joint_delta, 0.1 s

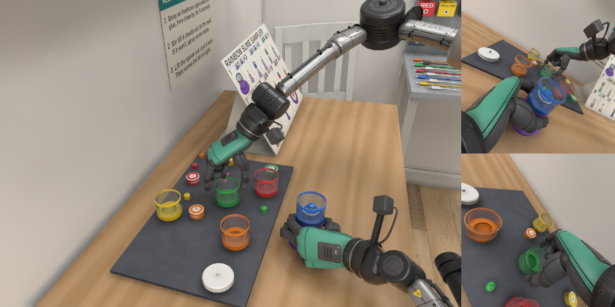R joints 112 51 -118 95 70 -39 42, 617 -209 52, 0 -1 -100, 97 25 0, 42, tips 15 8 124, 15 86 126, 6 44 75, -10 40 66, -22 40 59. L joints 38 34 -68 115 -11 -31 129, 445 -115 39, 9 -93 -36, -99 -10 1, 39, tips 15 -16 124, 24 -69 125, 6 -73 124, -10 -44 55, -22 -42 51. Torso joints 194. Base. Camera 536 456 558, 9 -84 -53, -100 -7 -4

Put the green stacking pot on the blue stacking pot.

R500500500500500500500493t500506500i500496500m500500500r500500500l500500500 L498500501499499503502485t501465490i498517495m500516494r500500500l500500500 B500500500
